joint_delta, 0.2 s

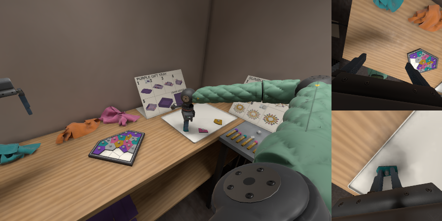R joints 51 99 -65 113 -90 75 -31, 520 -696 23, 0 0 -100, 72 -70 0, 20. L joints 105 25 -89 92 -77 96 -112, 788 -9 295, 0 0 -100, 0 -100 0, 110. Torso joints 546. Base. Camera 121 -72 551, 59 -64 -49, -74 -68 0

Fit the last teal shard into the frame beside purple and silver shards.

R500500500500500500498480 B500500500
